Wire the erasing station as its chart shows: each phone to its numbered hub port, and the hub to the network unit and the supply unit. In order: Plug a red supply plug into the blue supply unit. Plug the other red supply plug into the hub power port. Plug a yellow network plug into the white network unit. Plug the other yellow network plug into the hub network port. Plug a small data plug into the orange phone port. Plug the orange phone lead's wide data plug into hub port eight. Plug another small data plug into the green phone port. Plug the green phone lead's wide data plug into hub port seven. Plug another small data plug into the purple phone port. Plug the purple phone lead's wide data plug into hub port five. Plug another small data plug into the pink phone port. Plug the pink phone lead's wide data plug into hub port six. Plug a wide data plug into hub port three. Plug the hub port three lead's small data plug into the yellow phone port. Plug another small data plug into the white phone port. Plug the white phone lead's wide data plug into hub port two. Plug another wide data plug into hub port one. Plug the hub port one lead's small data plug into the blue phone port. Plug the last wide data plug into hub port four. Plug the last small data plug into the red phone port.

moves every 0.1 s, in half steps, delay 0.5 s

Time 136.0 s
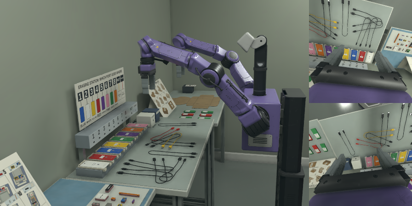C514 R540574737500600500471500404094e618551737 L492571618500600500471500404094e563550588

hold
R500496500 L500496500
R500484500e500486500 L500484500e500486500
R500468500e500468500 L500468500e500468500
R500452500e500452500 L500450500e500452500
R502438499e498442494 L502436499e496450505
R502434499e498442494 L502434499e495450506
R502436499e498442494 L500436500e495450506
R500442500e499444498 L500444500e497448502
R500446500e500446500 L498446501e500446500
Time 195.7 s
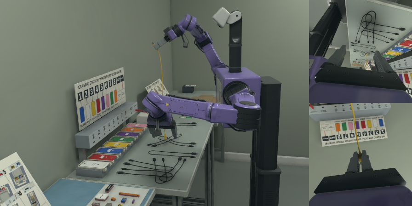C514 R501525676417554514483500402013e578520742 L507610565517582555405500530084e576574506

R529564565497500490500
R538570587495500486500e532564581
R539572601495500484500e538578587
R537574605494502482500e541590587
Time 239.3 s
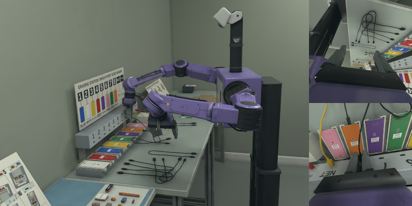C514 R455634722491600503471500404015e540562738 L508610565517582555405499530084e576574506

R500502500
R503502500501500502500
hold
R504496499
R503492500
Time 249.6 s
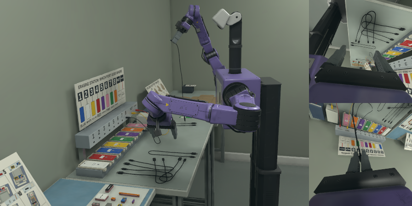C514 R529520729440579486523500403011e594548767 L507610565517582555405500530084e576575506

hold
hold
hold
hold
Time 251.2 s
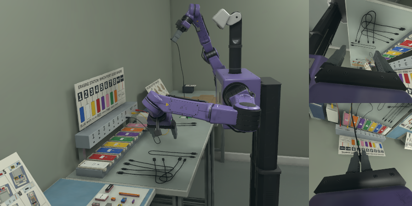C514 R529519729440579486522500402011e594547766 L507610566517582555405500530084e576575506

hold
hold
hold
hold
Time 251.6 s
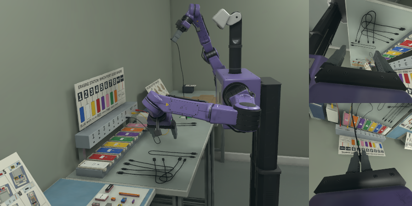C514 R529519729440579486522500402011e594547766 L507610566517582555405500530084e576575506

hold
hold
hold
hold
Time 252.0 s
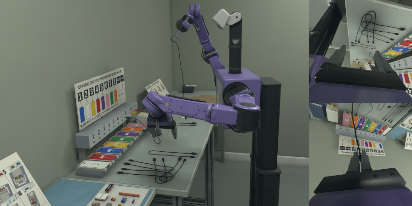C514 R529519729440579486522500402011e594547766 L507610566517582555405500530084e576575506

hold
hold
hold
hold
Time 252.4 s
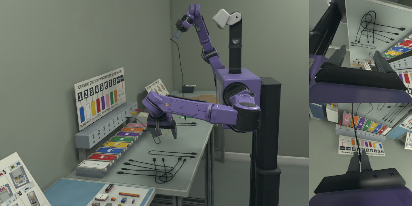C514 R529519729440579486522500402011e594547766 L507610566517582555405500530084e576575506

hold
hold
hold
hold
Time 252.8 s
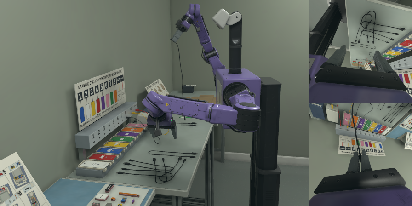C514 R529519729440579486522500402011e594547766 L507610566517582555405500530084e576575506

hold
hold
hold
hold
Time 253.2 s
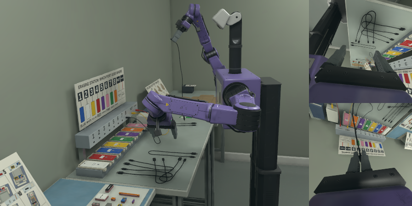C514 R529519729440579486522500402011e594547766 L507610566517582555405500530084e576575506

hold
hold
hold
hold
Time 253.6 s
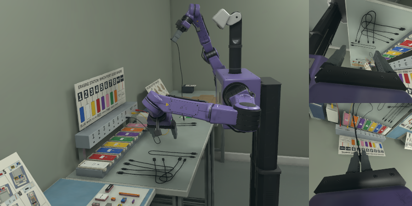C514 R529519729440579486522500402011e594547766 L507610566517582555405500530084e576575506

hold
hold
hold
hold
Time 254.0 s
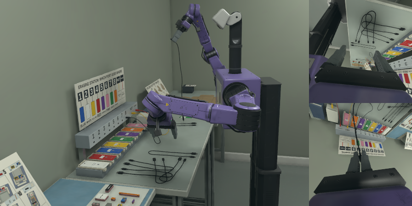C514 R529519729440579486522500402011e594547766 L507610566517582555405500530084e576575506

hold
hold
R492516509500494500500
R482532519500488500500
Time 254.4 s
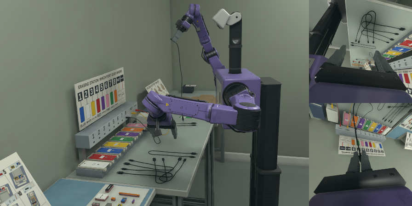C514 R529519729440579486522500402011e594547766 L507610566517582555405500530084e576575506

R471552532500478500500
R465564539500474500500
R468566534500476500500
R478560524500484500500
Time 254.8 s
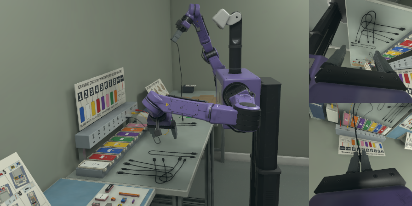C514 R529519729440579486522500402011e594547766 L507610566517582555405500530084e576575506

R488544511
R497534502500496500500
R501534494
R500544483502498496500
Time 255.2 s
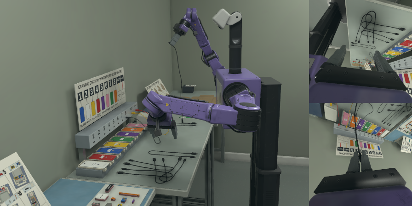C514 R526525733442579481532500405011e594553769 L507610565517582555405500530084e576575506

R496558458504500489500
R494570429507500482500
R494576406509500478500
R495578394510500477500
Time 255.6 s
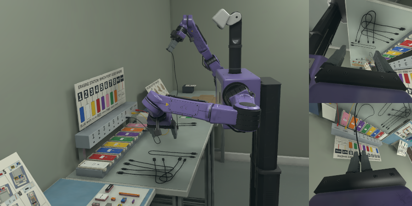C514 R523534736443579477538500408011e596560771 L507610566517582555405500530084e576575506

R495580391510500477500
R495582394509502476500e452470486
R494588396507506477500e444468482
R494594396507512477500e438466477
